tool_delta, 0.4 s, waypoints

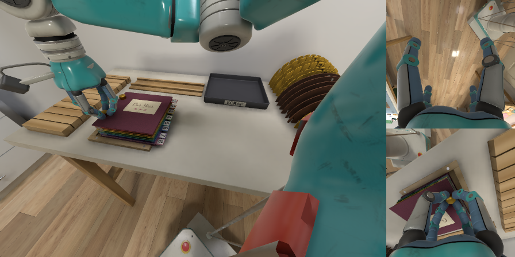R -226 205 257, 0 100 0, -11 0 99, 13, tips 0 -12 123, 13 0 122, 0 14 123, -14 0 123. L -518 -98 -221, 0 100 0, 71 1 71, 126, tips 0 73 123, 73 0 123, 0 -73 123, -73 0 123. Base. Head -45 46. Camera 248, 0 72 69, 100 0 0

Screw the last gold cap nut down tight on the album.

R502500499500501606487t500507496i491500496m500490495r509500495 L500500500 B500500500 E501500
